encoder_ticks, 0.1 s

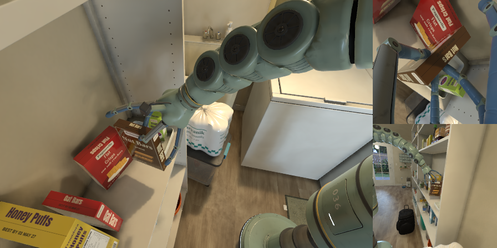R joints 32 11 -28 21 90 10 46, 707 -41 264, 64 1 -77, -12 -98 -12, 26, tips 0 -22 191, 102 -33 189, 10 14 190, -11 15 191, -102 -33 190. Torso joints 364. Camera 517 240 676, 15 -62 -77, -97 -22 -1
2412,2173,1731,2286,3071,2159,2569,26,0,-22,191,102,-33,189,10,14,190,-11,15,191,-102,-33,190,364

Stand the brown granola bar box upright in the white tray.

2470,2184,1756,2271,2986,2162,2576,11,0,12,176,102,-33,189,-2,-7,180,1,-9,180,-102,-34,190,364
